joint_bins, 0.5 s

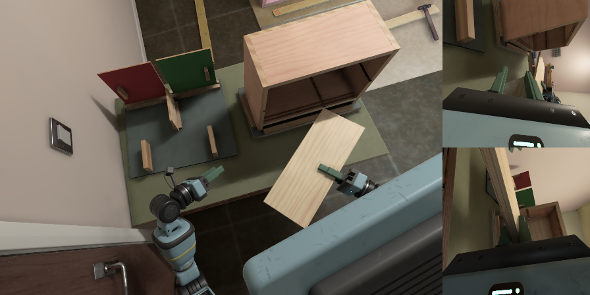R joints 42 64 -61 138 -41 -25 0, 410 -124 182, 73 67 -8, 6 5 100, 12. L joints 37 23 6 114 79 -83 19, 500 209 202, 42 -82 -39, -28 -53 80, 36. Torso joints 454. Base. Camera 280 173 1024, 34 0 -94, -27 -96 -9

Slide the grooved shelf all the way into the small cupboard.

122 116 137 133 135 55 114 0 130 131 129 132 116 132 129 83 128 128 128 128
